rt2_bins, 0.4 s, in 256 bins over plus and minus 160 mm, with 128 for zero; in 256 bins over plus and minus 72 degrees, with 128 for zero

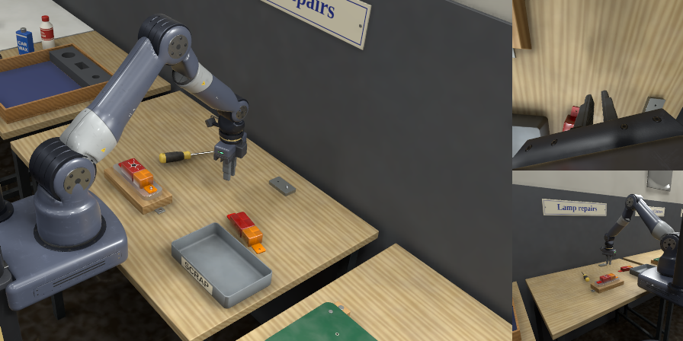R 570 40 83, 1 0 -100, 92 40 1, 17. Base. Camera -383 -1091 1136, 56 60 -57, 76 -64 8

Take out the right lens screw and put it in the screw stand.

0 52 165 141 129 128 63 216 128 128 128
